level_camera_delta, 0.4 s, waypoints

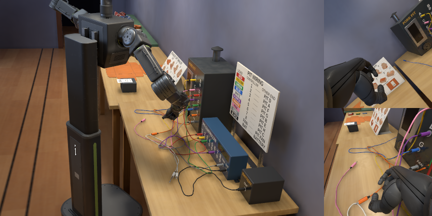R 60 891 1782, -62 78 -3, 36 32 87, 14, tips 14 21 90, 14 58 91, 5 37 63, -8 34 55, -18 32 50. L -215 640 2287, 33 94 7, -92 34 -21, 13, tips 14 -22 90, 14 -58 92, 5 -37 62, -8 -34 55, -18 -33 50. Base. Camera 994, 2 42 91, 100 -5 0

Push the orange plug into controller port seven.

R491533512522445495500t500500500i500500500m500500500r500500500l500500499 L500500500500500500501t500500500i500500500m500500500r500500500l500500500 B500500500
